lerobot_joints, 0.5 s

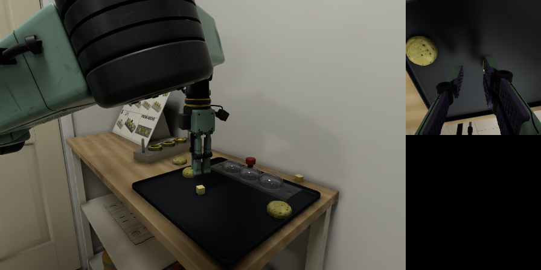R joints 70 105 -82 121 -73 88 63, 627 -54 71, 0 1 -100, -21 -98 -1, 28. Torso joints 618. Base. Camera 298 -487 281, 60 76 -23, 78 -62 0
{"j1.pos": 70.5, "j2.pos": 105.1, "j3.pos": -82.3, "j4.pos": 120.9, "j5.pos": -73.1, "j6.pos": 88.4, "j7.pos": 63.2, "grip.pos": 24, "t1.pos": 618.3, "forward.pos": 0.0, "left.pos": 0.0, "turn_left.pos": 0.0}

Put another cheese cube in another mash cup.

{"j1.pos": 74.5, "j2.pos": 104.1, "j3.pos": -83.4, "j4.pos": 122.7, "j5.pos": -74.5, "j6.pos": 88.0, "j7.pos": 61.2, "grip.pos": 24, "t1.pos": 618.3, "forward.pos": 0.0, "left.pos": 0.0, "turn_left.pos": 0.0}
